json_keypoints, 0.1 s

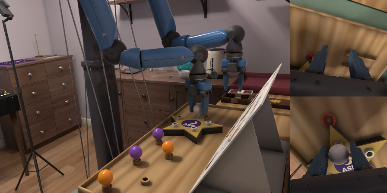R 432 -2 69, 0 0 -100, 98 -22 0, 49. L 516 165 129, 0 -1 -100, 99 15 0, 48. Base. Camera 821 -860 417, -58 76 -29, 81 59 -7
{"right": {"points": [432.1, -2.5, 189.0, 398.5, 5.0, 69.0, 465.7, -10.0, 69.0]}, "left": {"points": [516.4, 166.0, 248.5, 549.6, 170.4, 128.4, 482.4, 160.4, 128.7]}, "base": [0.0, 0.0, 0.000]}

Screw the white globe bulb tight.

{"right": {"points": [431.9, -3.3, 188.7, 398.8, -13.1, 68.7, 464.8, 6.4, 68.7]}, "left": {"points": [516.5, 166.0, 248.4, 549.7, 170.4, 128.3, 482.5, 160.4, 128.6]}}
